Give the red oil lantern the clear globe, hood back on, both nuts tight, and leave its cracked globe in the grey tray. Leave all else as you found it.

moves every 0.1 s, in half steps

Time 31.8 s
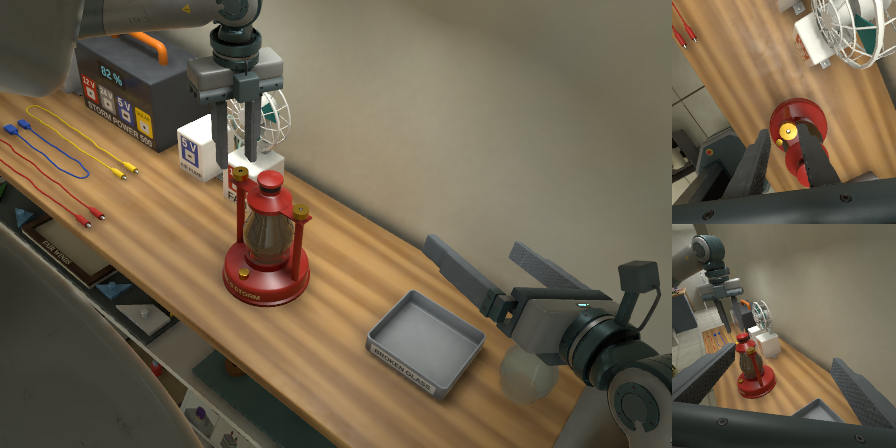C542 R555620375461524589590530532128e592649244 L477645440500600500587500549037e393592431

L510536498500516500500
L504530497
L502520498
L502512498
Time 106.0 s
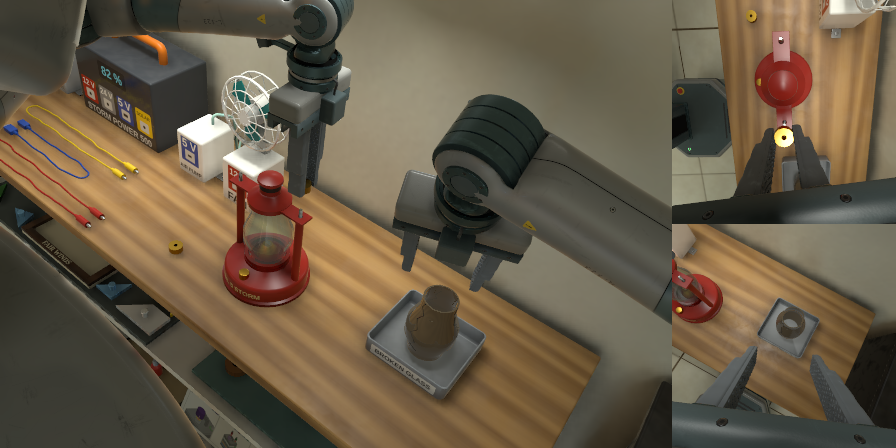C542 R546628371512592537595500470072e604584297 L503640420500600500553500585023e420584434

L500540498
L499530496
L500520498
L500508498
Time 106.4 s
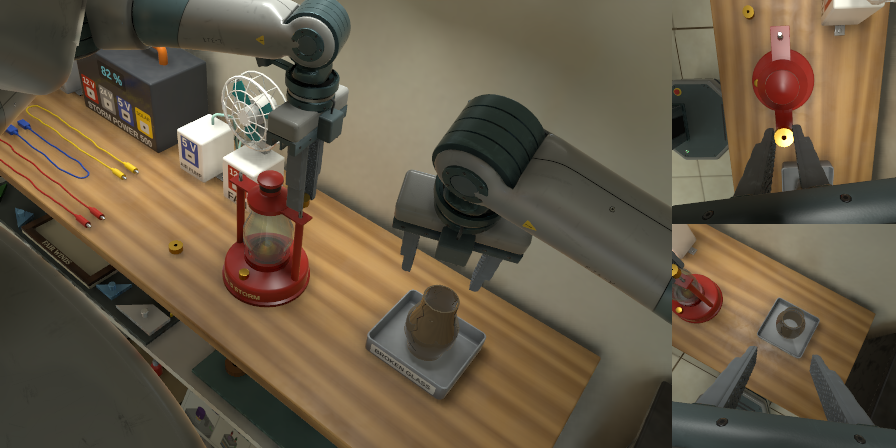C542 R546628371512592537595500470072e604584297 L503646420500600500553500585023e420587434

hold
hold
hold
L499500496
L499504496
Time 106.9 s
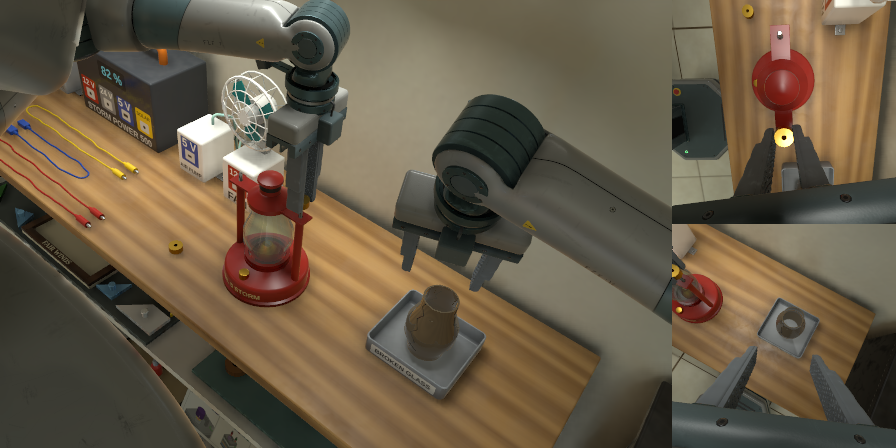C542 R546628371512592537595500470072e604584297 L503647420500600500553500585023e420588434

L499510496
L500512498
L500512498
L500512498
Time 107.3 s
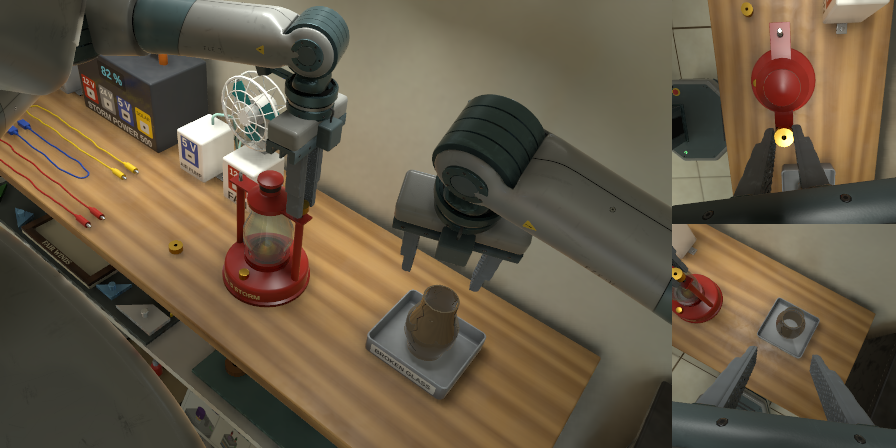C542 R546628371512592537595500470072e604584297 L503649420500600500553500585023e420589434

L500510498
L500510498
L500508498
hold
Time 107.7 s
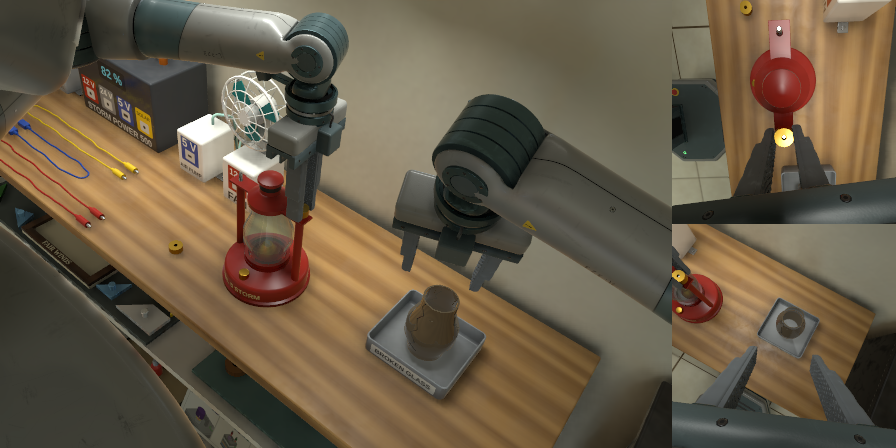C542 R546628371512592537595500470072e604584297 L503651420500600500553500585023e420590434

hold
L500502498500548500500
L500502498500594500500
L499502496500628500500e500498500
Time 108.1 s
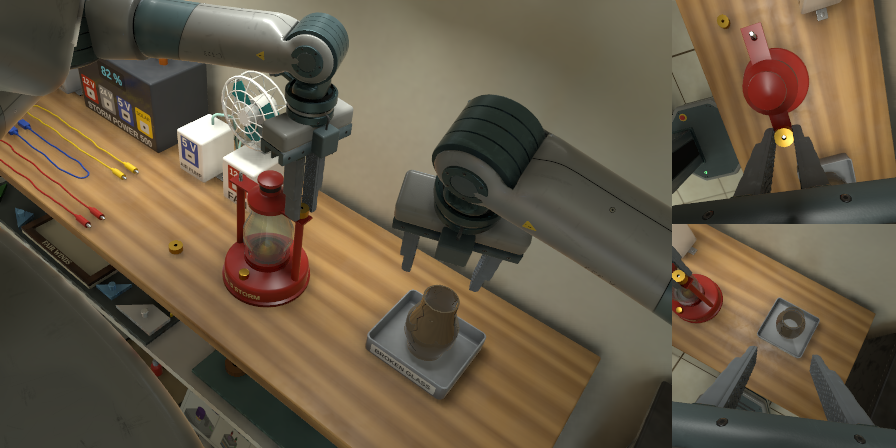C542 R546628371512592537595500470072e604584297 L503651420500600500579500562023e420590434

L499502496500636500500
L499502496500638500500
L499502496500636500500
L499502496500636500500
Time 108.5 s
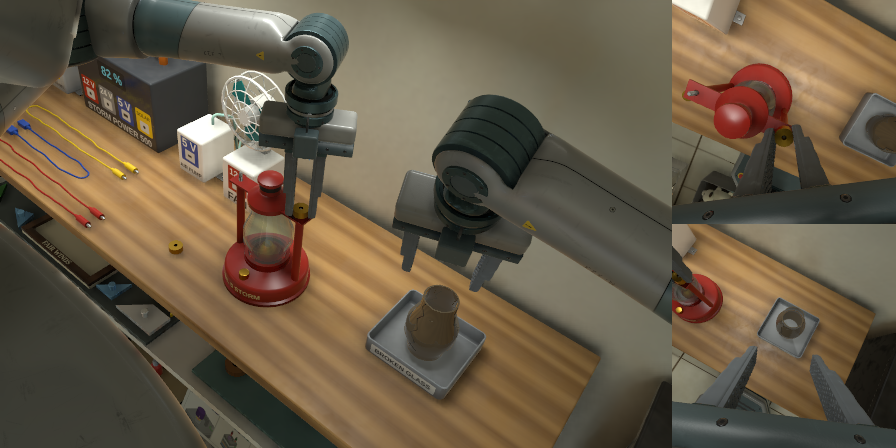C542 R546628371512592537595500470072e604584297 L503651420500600500599500483023e420589434

L499502496500638500500e504492501
L499502496500638500500
L499502496500638500500
L497502496500636500500
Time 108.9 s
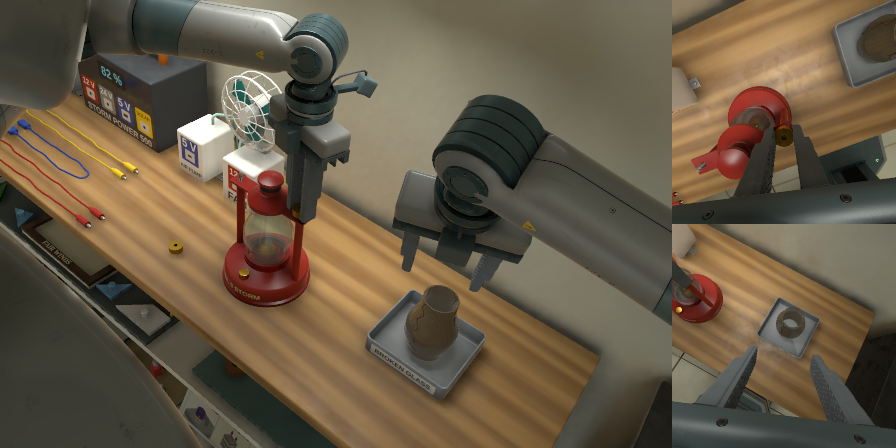C542 R546628371512592537595500470072e604585297 L503651420500600500553500415023e419588434

L497502496500638500500
L497502496500638500500
L499502496500638500500e502498500
L499502496500636500500
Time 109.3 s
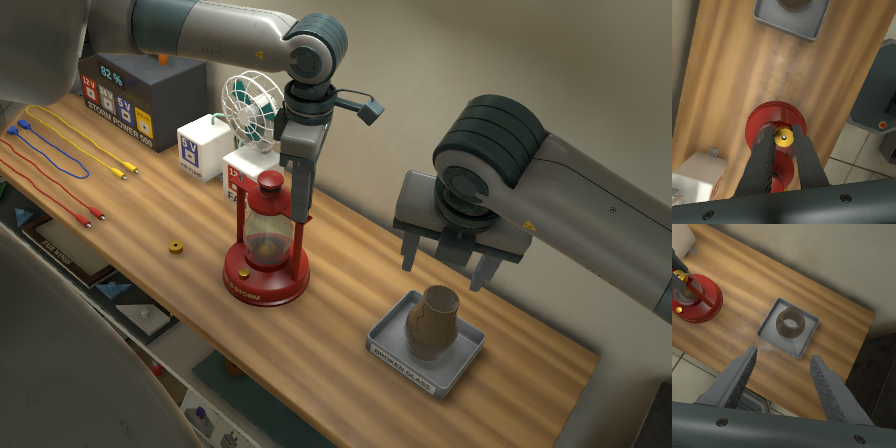C542 R546628371512592537595500470072e604585297 L503651420500600500471500404023e419588434

L499502496500636500500
L499502496500636500500
L500502498500638500500
L500502498500638500500e502498500
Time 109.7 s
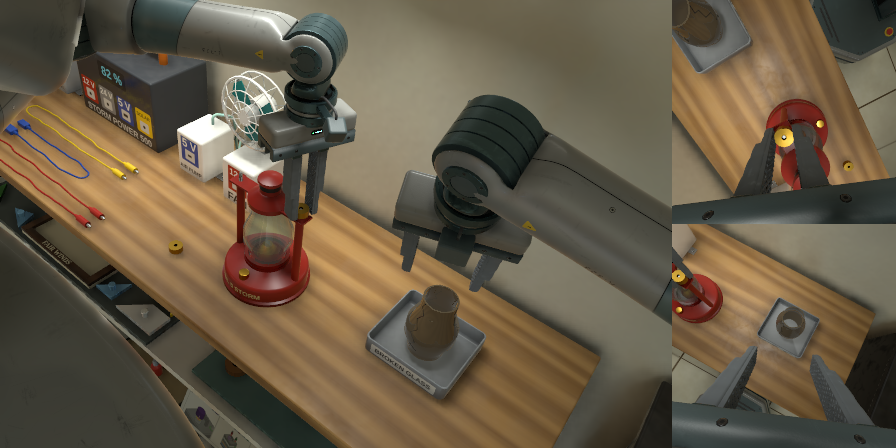C542 R546628371512592537595500470072e604584297 L503651420500600500409500458023e419588434

L500502498500636500500
L500504498500636500500
L500504498500636500500
L500504498500636500500
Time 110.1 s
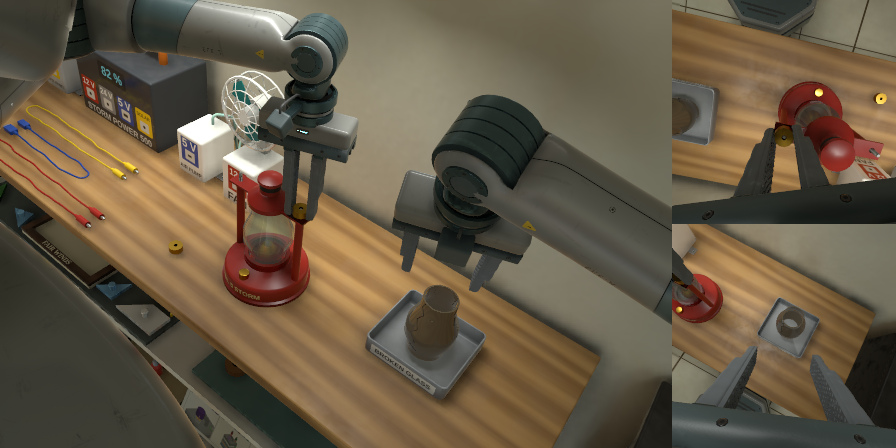C542 R546628371512592537595500470072e604584297 L503651420500600500408500540023e419587434

L500504498500636500500
L499504496500636500500
L499504496500636500500e504494501
L499504496500634500500
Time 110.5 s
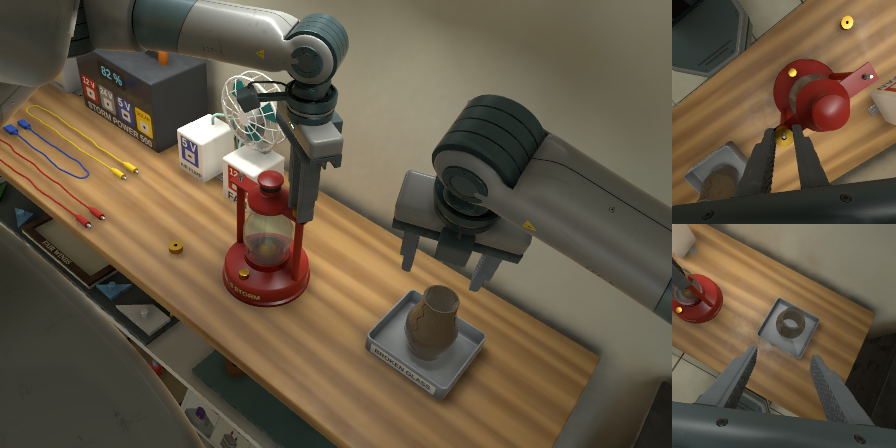C542 R546628371512592537595500470072e604584297 L503651420500600500469500595023e419586434

L501504496500602500500
L501504496500556500500
L501504496500520500500
hold
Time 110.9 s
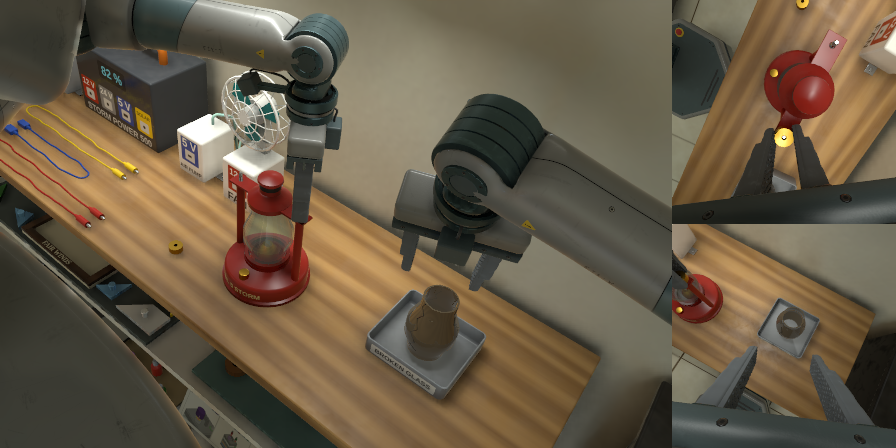C542 R546628371512592537595500470072e604585297 L503651420500600500504500600023e420586434

hold
L500498498
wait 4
L500498498500500500500
hold
hold
hold
L499500496500452500512
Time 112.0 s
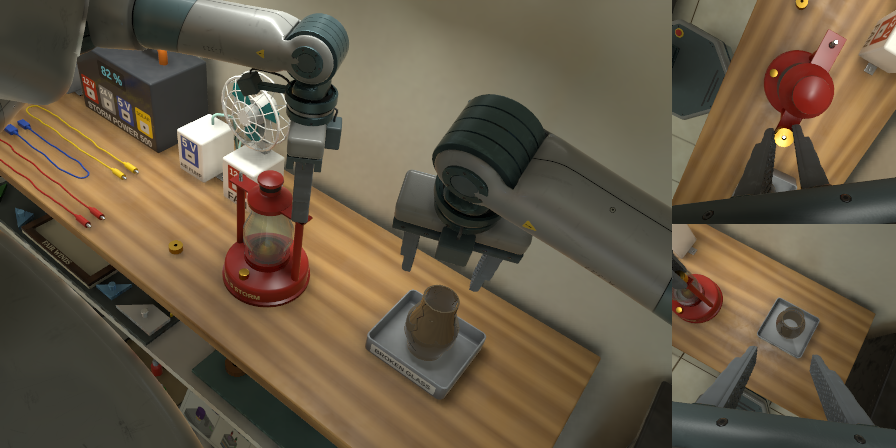C542 R546628371512592537595500470072e604585297 L503651420500600500504500600023e419586434

L501502496500404500500
L501502496500372500500
L499500496500364500500
L499500496500364500500e500504500
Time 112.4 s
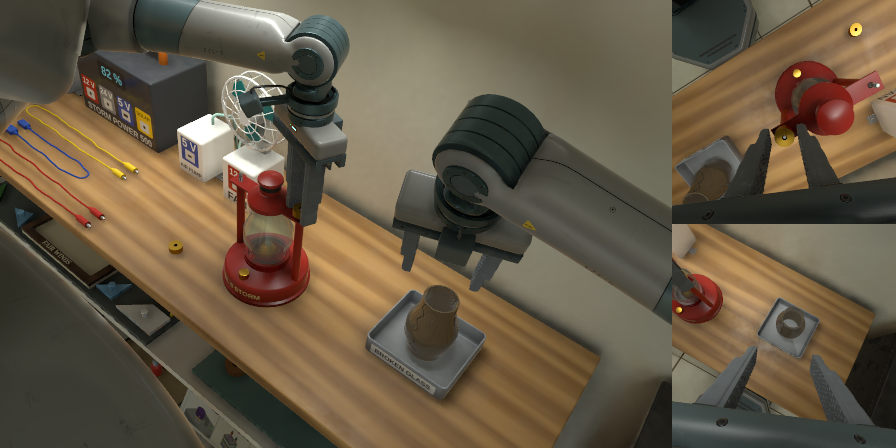C542 R546628371512592537595500470072e604585297 L503652420500600500450500587035e420587434

L500498498500362500500
L500498498500362500500
L500498498500362500500
L500498498500362500500e500502500
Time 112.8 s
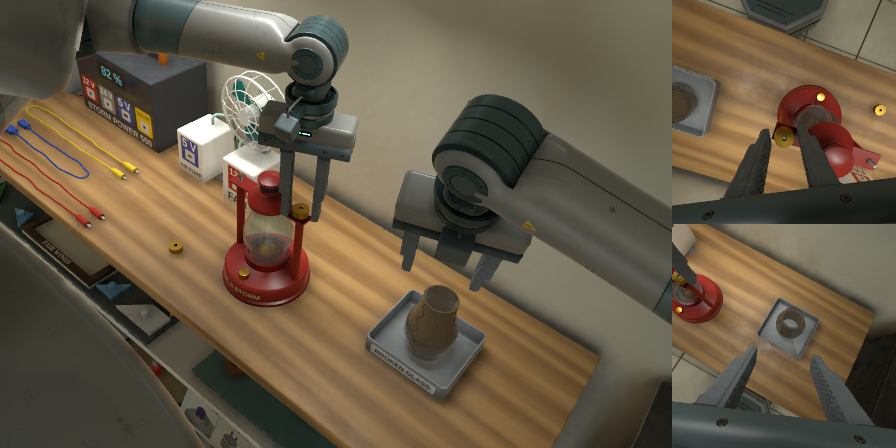C542 R546628371512592537595500470072e604585297 L503652420500600499400500508035e419587434

L500498498500362500500
L500498498502364500500
L499498496502364500500
L500498498502364500500e502500502
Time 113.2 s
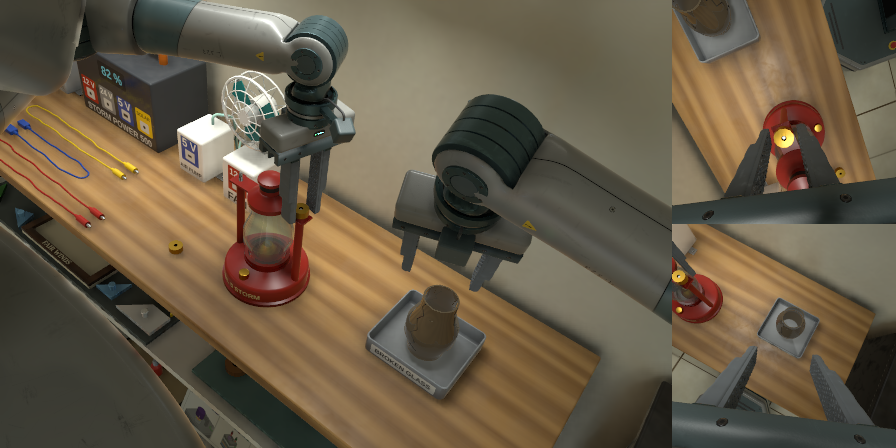C542 R546628371512592537595500470072e604584297 L503652420500600500421500439035e419588434

L500498498500362500500
L500496498500362500500
L500494498500362500500
L499498496500362500500
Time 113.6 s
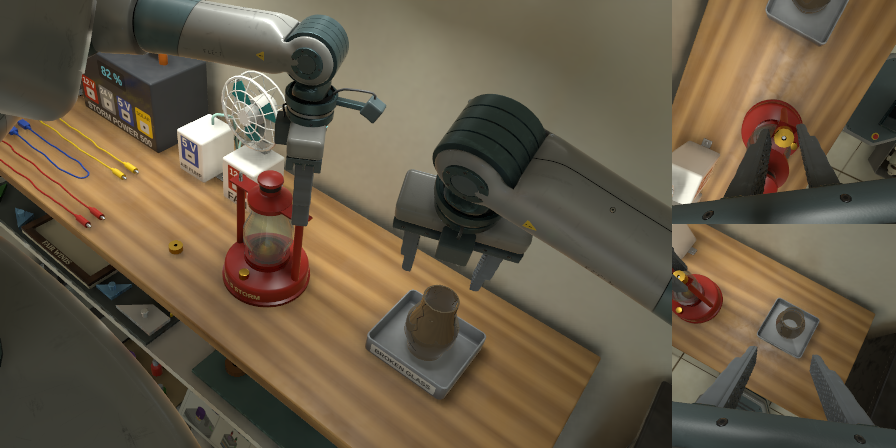C542 R546628371512592537595500470072e604585297 L503652420500600500505500400035e419588434

L499500496500362500500
L499498496500362500500
L500498498502362500500e502500500
L498498498502364500500
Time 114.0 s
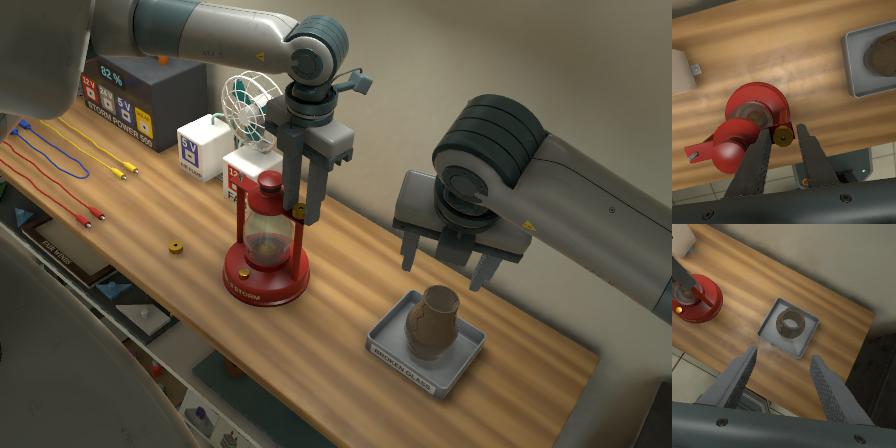C542 R546628371512592537595500470072e604585297 L503652420500600500572500431035e420589434

L500498498500364500500
L500500498500374500465
L500498498500448500500
L500498498500538500500
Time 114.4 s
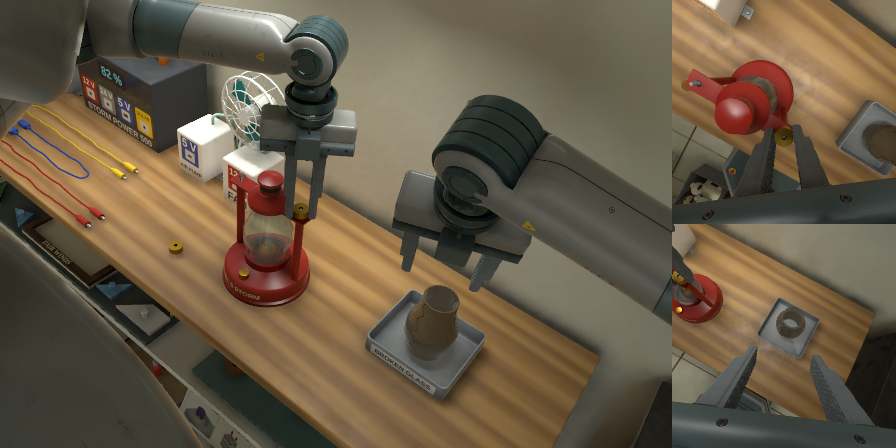C542 R546628371512592537595500470072e604585297 L503652420500600500600500503023e419589434

L500498498500606500500e504494499
L500498498500632500500
L500498498500638500500
L500498498500638500500
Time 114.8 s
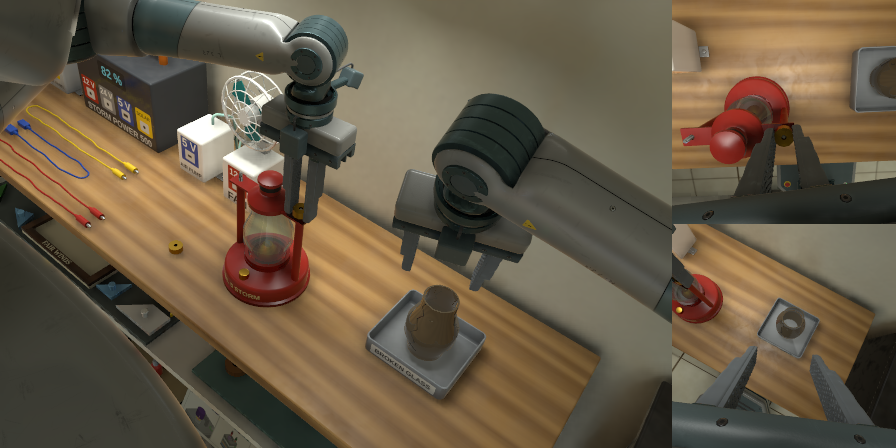C542 R546628371512592537595500470072e604584297 L503652420500600500578500437023e419588434

L500498498500638500500
L502498498500638500500
L502498498500638500500
L501498496500636500500e504494501
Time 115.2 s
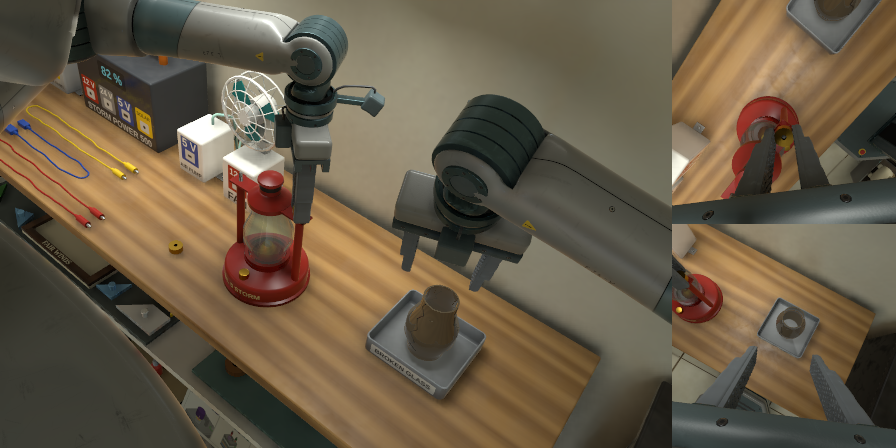C542 R546628371512592537595500470072e604584297 L503652420500600500504500400023e419588434

L501498496500636500500
L501498496500638500500
L501498496500638500500
L501498496500638500500
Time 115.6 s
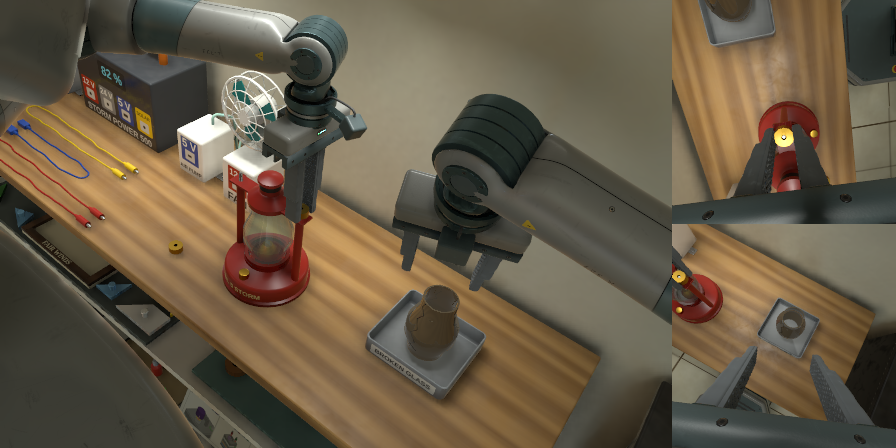C542 R546628371512592537595500470072e604585297 L503652420500600500427500431023e419587434

L501498496500638500500e502498500
L501498496500638500500
L501498496500638500500
L499498496500638500500
